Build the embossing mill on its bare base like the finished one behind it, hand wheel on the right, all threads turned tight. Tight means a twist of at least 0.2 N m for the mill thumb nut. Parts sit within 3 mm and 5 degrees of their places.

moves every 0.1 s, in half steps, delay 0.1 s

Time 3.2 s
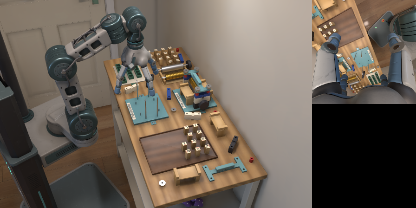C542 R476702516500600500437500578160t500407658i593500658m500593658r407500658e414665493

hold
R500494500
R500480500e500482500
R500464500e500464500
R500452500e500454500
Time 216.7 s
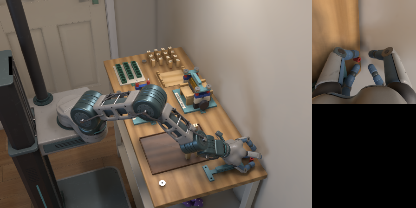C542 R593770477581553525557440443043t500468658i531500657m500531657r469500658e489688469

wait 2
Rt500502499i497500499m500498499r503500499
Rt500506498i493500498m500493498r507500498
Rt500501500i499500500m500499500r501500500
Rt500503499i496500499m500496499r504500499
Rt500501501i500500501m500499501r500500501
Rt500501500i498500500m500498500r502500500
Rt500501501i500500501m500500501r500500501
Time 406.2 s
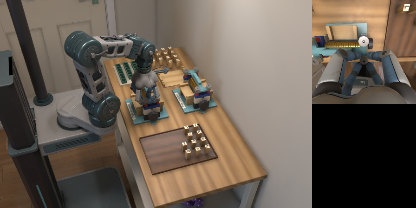C542 R483745538500600500452500412029t500476657i524500657m500524657r476500656e435650493

hold
hold
R500476500r499500500
R500448500t500494500i506500500m500506500r493500500
R496418499t500482500i518500500m500518500r481500500
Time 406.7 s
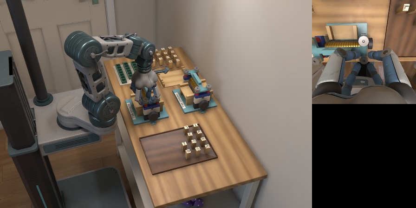C542 R483744538500600500452500412035t500473657i527500657m500527658r473500657e434650492

R488400497t500482500i519500500m500519500r481500500
R473398493r487500500
R459410490i506500500
R459430490
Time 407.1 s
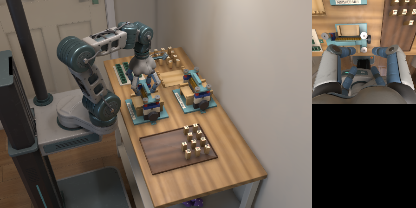C542 R480725538501600501452501412071t500455657i545500657m500545658r455500657e429652486

R467450491
R478468496
R486480497e503500488
R494490500e506498496
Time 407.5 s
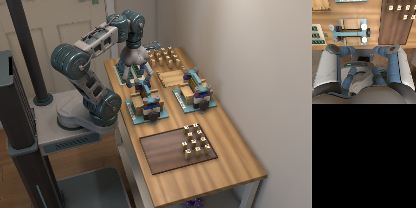C542 R473713536501600501452501412074t500453657i546500657m500547658r453500657e426655481

Re504498500
hold
hold
hold
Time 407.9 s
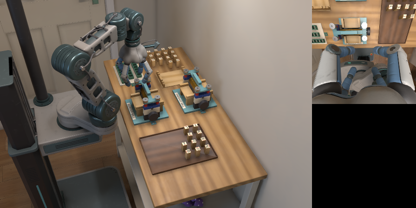C542 R472712536500600500452500412075t500453657i547500657m500547658r453500657e427654480

hold
hold
hold
hold
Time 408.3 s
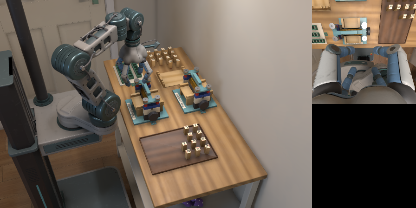C542 R472712536500600500452500412075t500453657i547500657m500547658r453500657e427654480

hold
hold
hold
hold
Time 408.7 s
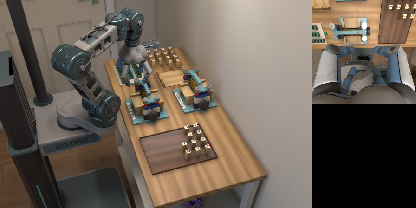C542 R472712536500600500452500412075t500453657i547500657m500547658r453500657e427654480

done
